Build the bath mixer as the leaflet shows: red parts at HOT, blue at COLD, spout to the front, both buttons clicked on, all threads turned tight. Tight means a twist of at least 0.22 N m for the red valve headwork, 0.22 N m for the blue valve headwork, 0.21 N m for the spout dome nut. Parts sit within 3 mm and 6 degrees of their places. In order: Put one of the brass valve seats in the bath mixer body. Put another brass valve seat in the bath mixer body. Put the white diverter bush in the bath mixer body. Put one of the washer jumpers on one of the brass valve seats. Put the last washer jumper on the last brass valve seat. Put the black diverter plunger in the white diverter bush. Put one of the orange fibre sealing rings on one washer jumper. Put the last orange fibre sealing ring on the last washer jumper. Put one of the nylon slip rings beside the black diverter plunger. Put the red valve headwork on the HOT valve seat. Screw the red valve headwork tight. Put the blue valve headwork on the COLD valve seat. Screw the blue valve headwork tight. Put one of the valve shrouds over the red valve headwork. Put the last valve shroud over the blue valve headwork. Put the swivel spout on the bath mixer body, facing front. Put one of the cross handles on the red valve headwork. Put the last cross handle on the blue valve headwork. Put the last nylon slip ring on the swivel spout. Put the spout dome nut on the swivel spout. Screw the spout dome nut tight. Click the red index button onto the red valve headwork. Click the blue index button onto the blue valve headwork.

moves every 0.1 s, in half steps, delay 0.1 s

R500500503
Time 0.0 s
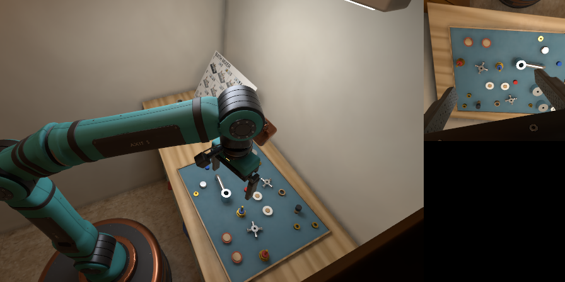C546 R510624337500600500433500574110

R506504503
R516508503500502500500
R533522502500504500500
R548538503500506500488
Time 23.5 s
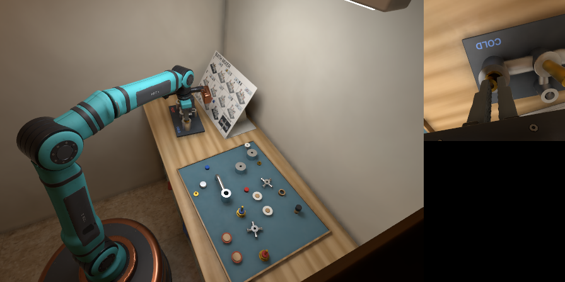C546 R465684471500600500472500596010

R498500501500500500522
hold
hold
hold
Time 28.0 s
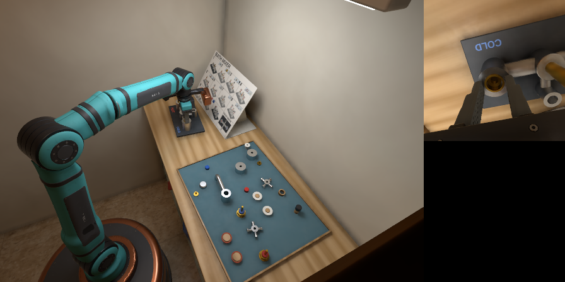C546 R465686471500600500472500596031

R507492498500512500500
R517484492500526500500
R540484482500548500500
R564488470498568500500
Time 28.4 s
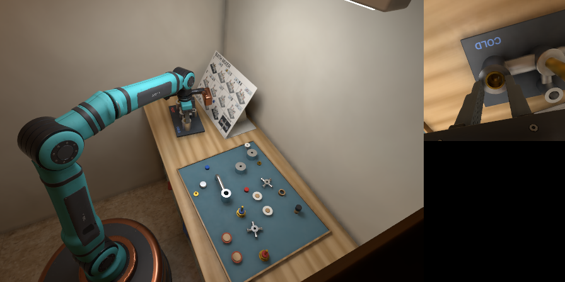C546 R467684470500600500481500598031

R590494457498580500500
R606498450498584500503
R616502446500582500500
R619504444500572500500
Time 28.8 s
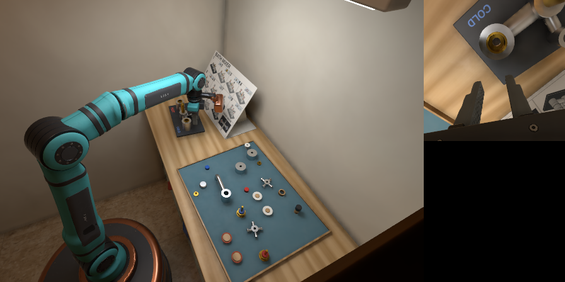C546 R483683463499600500527500596034

R620504443499548498500
R621506442497524499500
R620506444
R621508445499502498503
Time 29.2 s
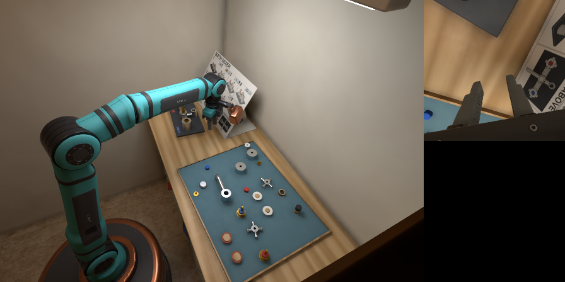C546 R504684453499600500553500585034

R619506445
R619510444
R609512448
R599516454
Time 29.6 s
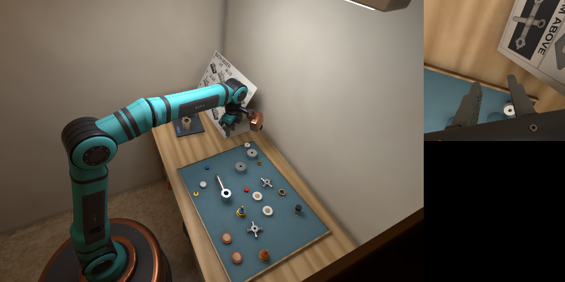C546 R525685443499600500553500585037

R578520463
R560520472
R538522481
R520518490
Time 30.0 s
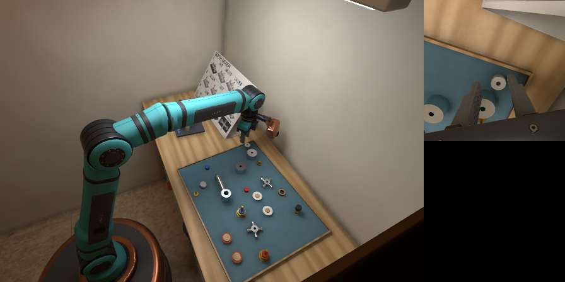C546 R538688437499600500553500585037

R508512495
hold
hold
hold
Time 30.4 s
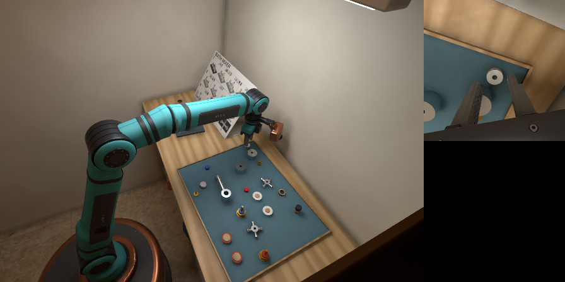C546 R540690436500600500553500585037

R497512502
R497522502
R497532502
R497532499
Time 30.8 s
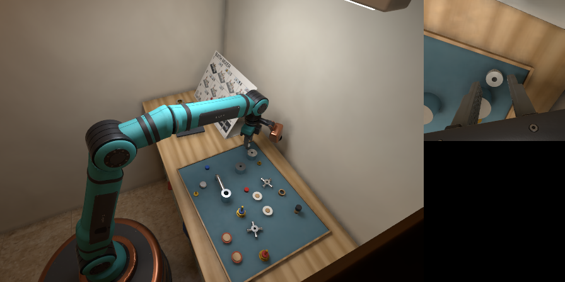C546 R540693436500600500553500585037

R497526499
R497518499
hold
hold
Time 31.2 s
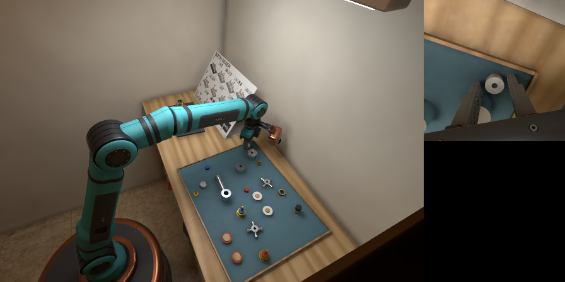C546 R540697436499600500553500585037

hold
R498500501500500500477
hold
hold
hold
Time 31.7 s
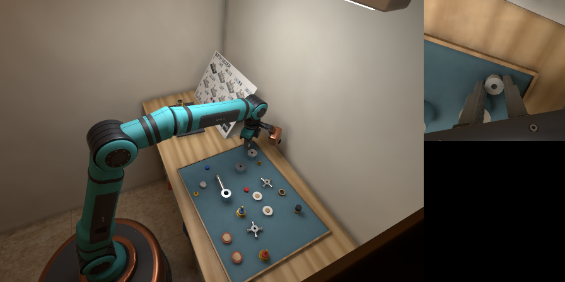C546 R540697436499600500553500585025

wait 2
R490488499
R480478498
R455468495
R426466492
R398468491
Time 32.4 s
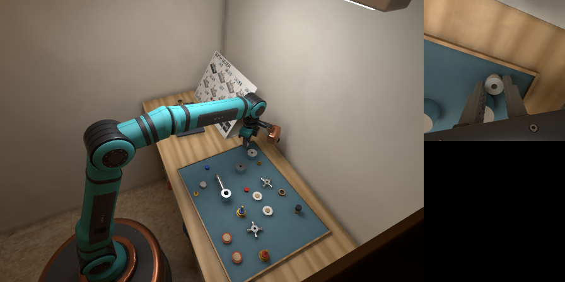C546 R536694436499600500553500585025

R376468495
R369472509
R369472528498496501500
R374472548498482501500
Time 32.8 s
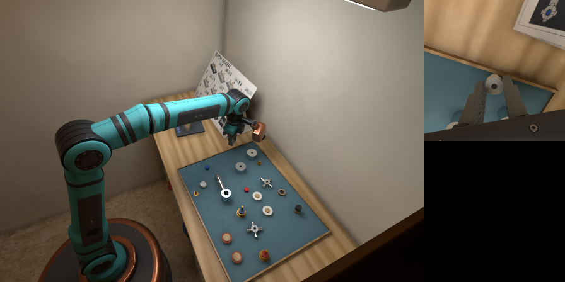C546 R516689436500600500553500585025

R378472561500468500500
R383474573501452502500
R386474580501444502500
R391476587501438502500
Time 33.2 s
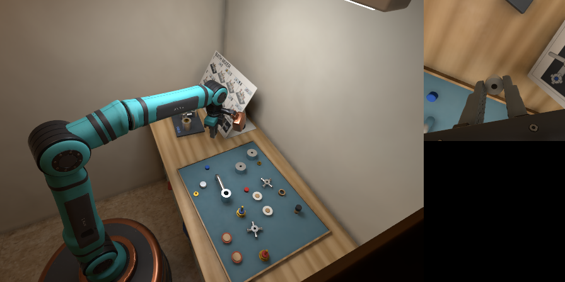C546 R495684446500600499535501594025

R395474591501436502500
R400476594500436502500
R403474599502436502500
R411474606502436500500
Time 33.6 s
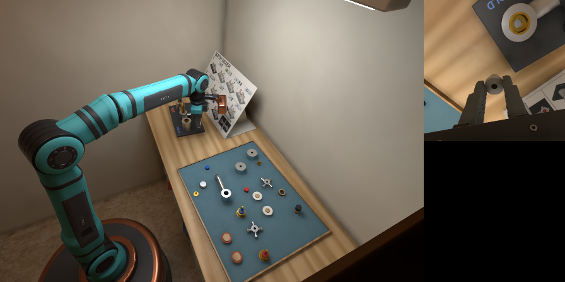C546 R477679461500600499498501600025

R424472611502436500500
R456472618500436500500
R491476620499436502500
R525498610501436503500
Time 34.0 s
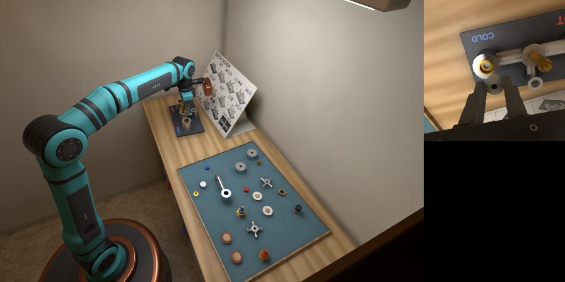C546 R466674480501600499461501592025

R542524592501440503500
R540546562502450501500
R525556536500462500500
R511548515501478498500
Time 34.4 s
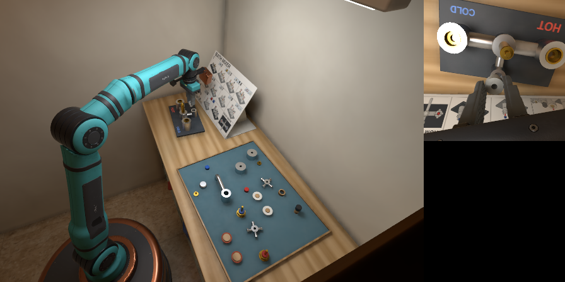C546 R472678494499600499432500574025

R503534506
R500518500
hold
hold
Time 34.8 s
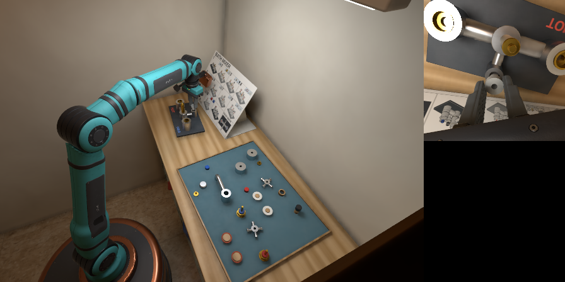C546 R473684495500600500427500569025

hold
R497504500
R497508500
R497510500
R497510500
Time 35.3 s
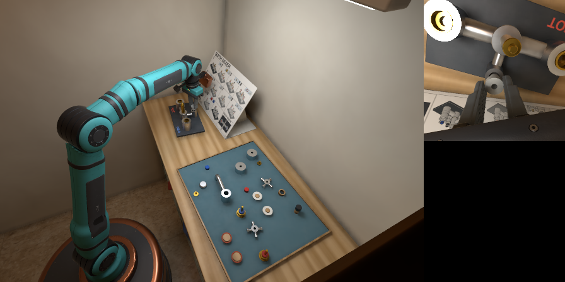C546 R473685495500600500428500569025

hold
hold
hold
hold
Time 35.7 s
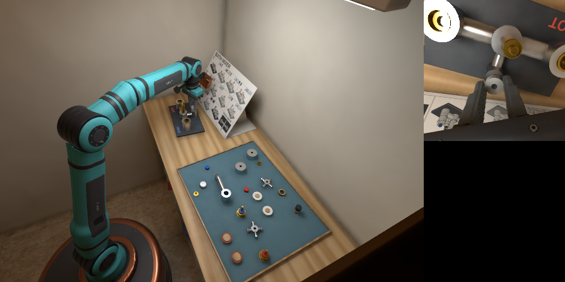C546 R473686495500600500428500569025

R499510499
R499518499
R497522500
R497518500500500500511
hold
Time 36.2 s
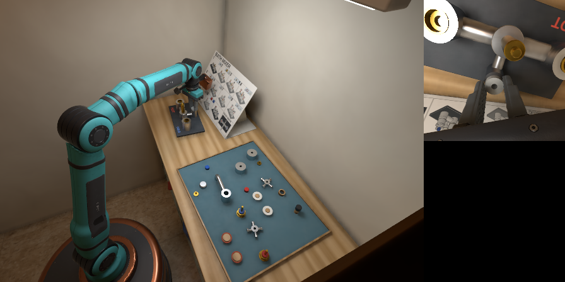C546 R473688495500600500428500569025

hold
hold
R499498501
R499486499500494500500
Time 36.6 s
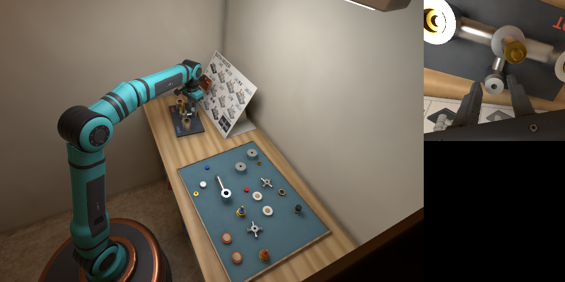C546 R473689495500600500428500569036

R503474494500490500500
R516464471500480500500
R534462445500474500500
R552470416500468500500
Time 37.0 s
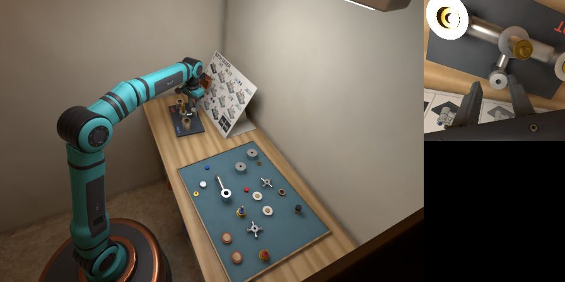C546 R476684491500600499421500561036

R565480398500466500494
R572494388500466500500
R574500385500466500496
R574504383500466500500
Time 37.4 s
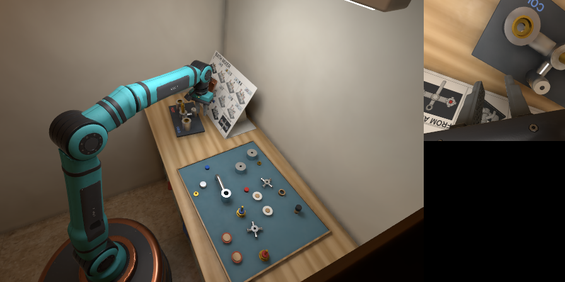C546 R488682473499600500410499544026

R574504383500466500500
R574504383499466498500
R575506385499466498500
R576504386499466498500
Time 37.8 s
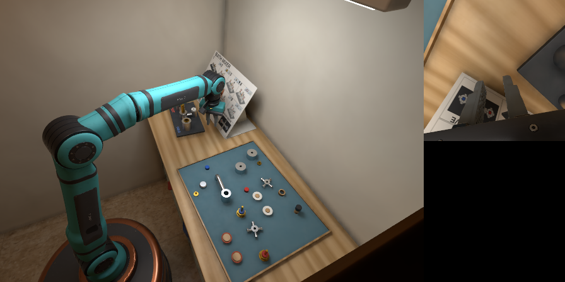C546 R501683453499600500403499525026

R577504388500468498500
R580506388498470500500
R583506391498474500500
R588506395498482500500
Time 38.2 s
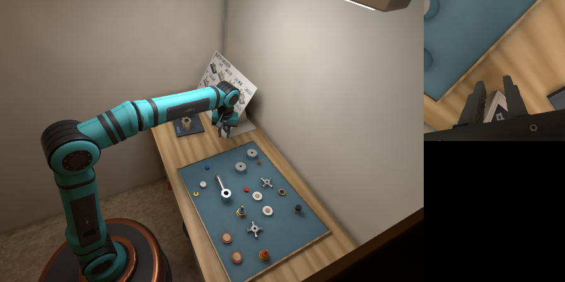C546 R515684434499600500400499506026

R592506398
R599506407
R604506420
R609508444
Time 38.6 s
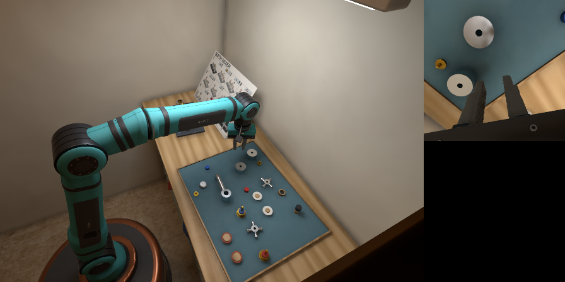C546 R532684417499600500400499502026

R607512466
R592518484
R570524492
R542526497
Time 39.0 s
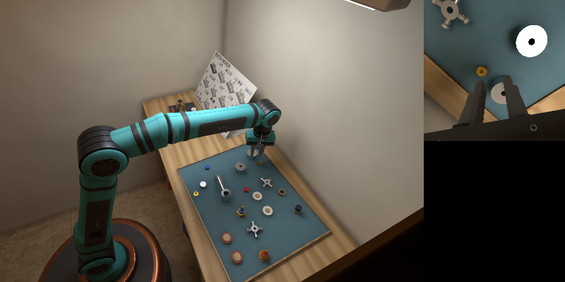C546 R549687412499600500400499502026

R522524499
R506514500
hold
R498502500
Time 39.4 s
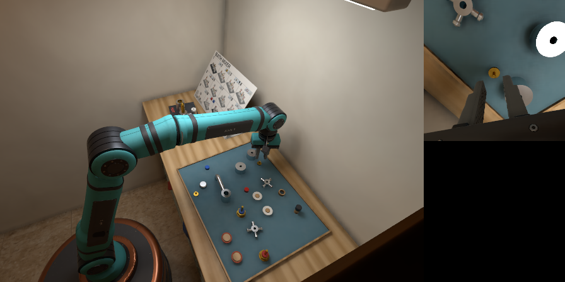C546 R552690412499600500400499503026

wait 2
R498512502
R498526502
R498540502
R498542500
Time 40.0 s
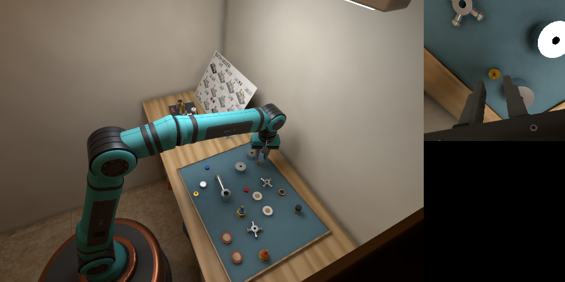C546 R552693412499600500400499503026

R498534500
R498522500
hold
hold
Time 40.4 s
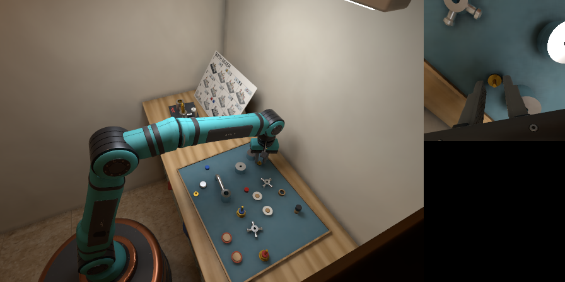C546 R552699412499600500400499503026

hold
R498500500500500498474
hold
hold
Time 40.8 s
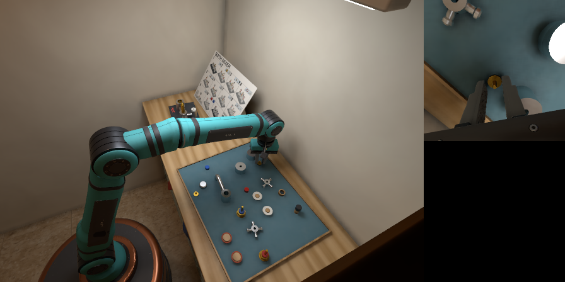C546 R552699412500600500400500503005

hold
hold
hold
R496486500
R494470502
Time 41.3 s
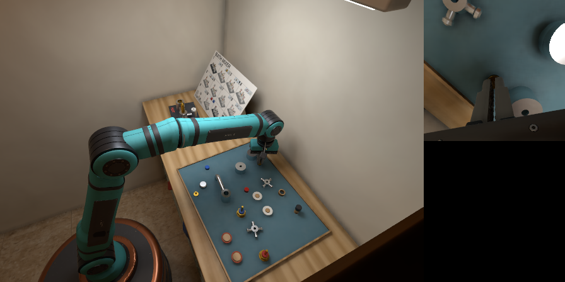C546 R552699412500600500400500503004

R484446502
R468434505
R432442510
R400460519
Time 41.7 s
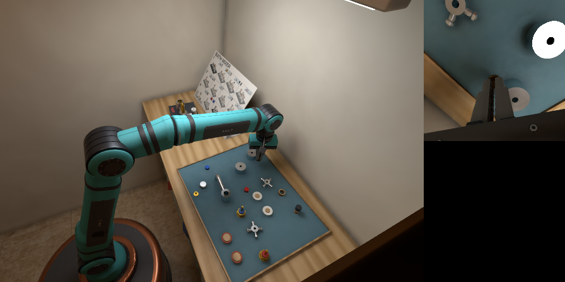C546 R547689413500600500400500502004

R381478535
R377484553
R386488571
R392490583500502502500
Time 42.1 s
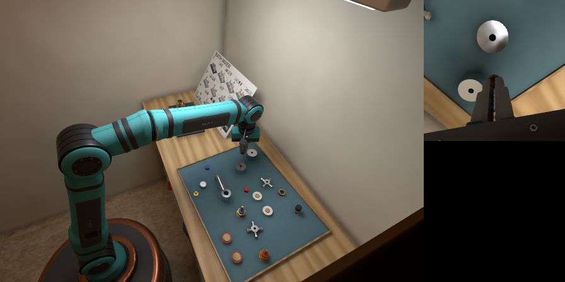C546 R527686421501600499400501503004

R400490591502512502500
R405488597502526502500
R409490600502536502500
R409492603500542500500
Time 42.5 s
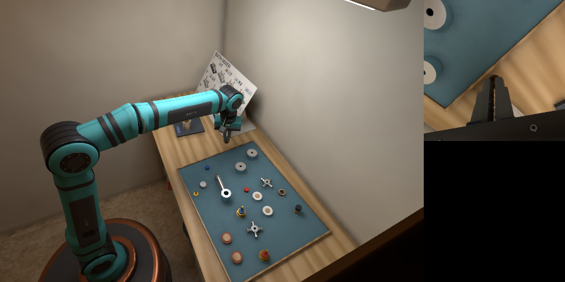C546 R511684437500600500401500515004

R410490604500544500500
R413490607500546500500
R415490608502544501500
R416490607503544501500
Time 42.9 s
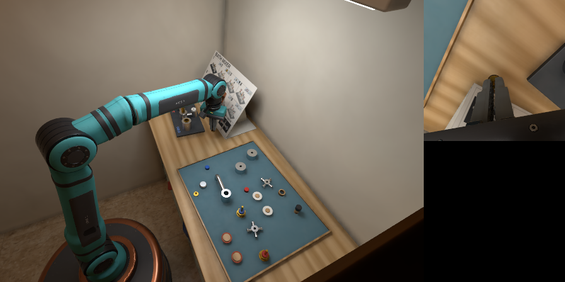C546 R496682455500600499409500540004

R417490609502544499500
R419490608500546500500
R419492608500546500500
R417490608500544500500
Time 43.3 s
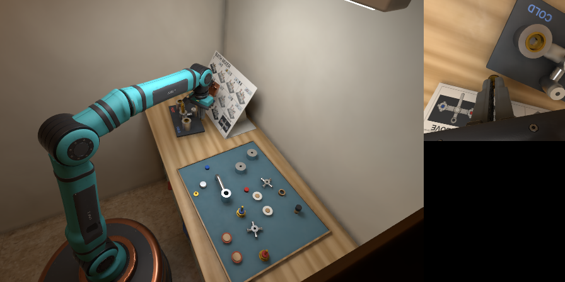C546 R482680474500600499423500564004

R416490608500544500500
R416490609501544501500
R418492609501546501500
R419492607502546501500
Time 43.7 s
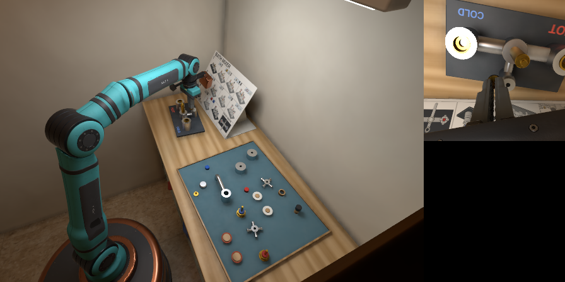C546 R468678492500600500442500582004

R424492601500544500500
R432494590500542500500
R447508569500536500500
R460522548500526500500
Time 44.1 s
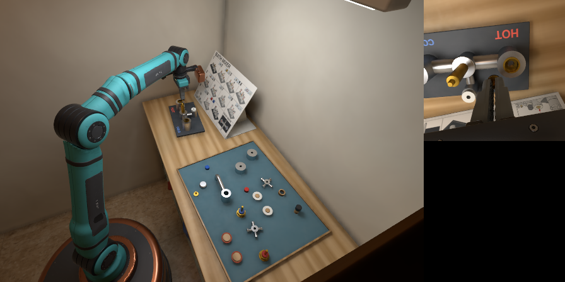C546 R456678508500600499465501594004

R478530526502516501500
R488526511
hold
R498506499500500500500
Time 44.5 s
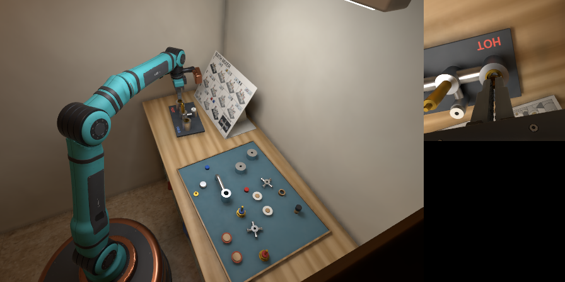C546 R453682512499600500472500596004

hold
hold
R498508499
R498514499
R498518499
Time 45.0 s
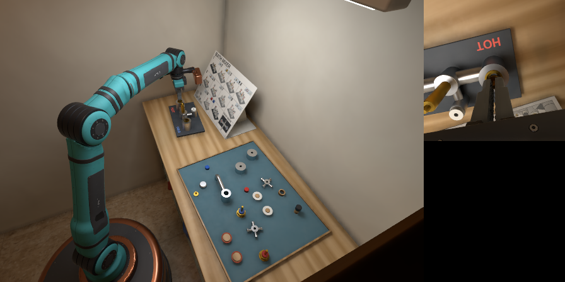C546 R453683512499600500472500596004

R498518499
R498514499
R498510499501500498511
hold
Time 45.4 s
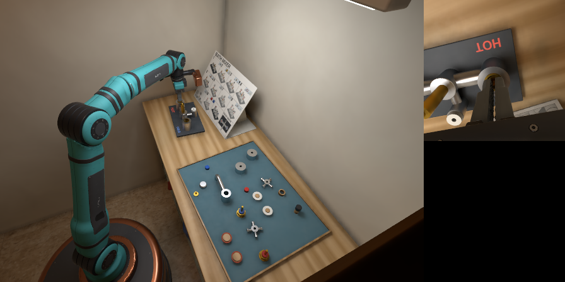C546 R453686512499600500472500596005

hold
R499500498500500500500
R499498498
R498488499
R499472498
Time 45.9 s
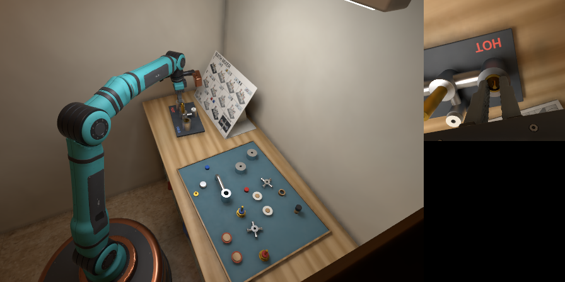C546 R453686512500600500472500596015

R501448490
R503430476
R510424447
R514432417500500500504
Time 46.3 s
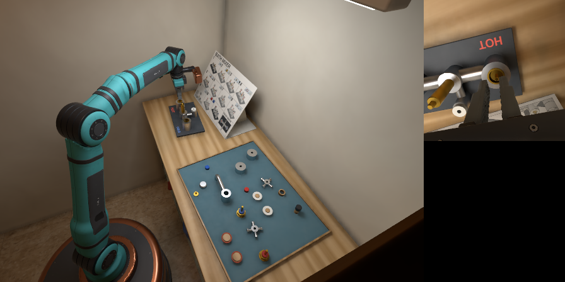C546 R454677509500600500472500596015

R520456389
R522480375500500500503
R524502369
R524514369
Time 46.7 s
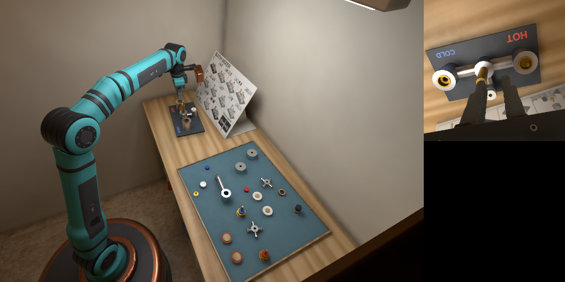C546 R457670491500600500472500596022

R523520371
R523522371
R523522371
R523520371
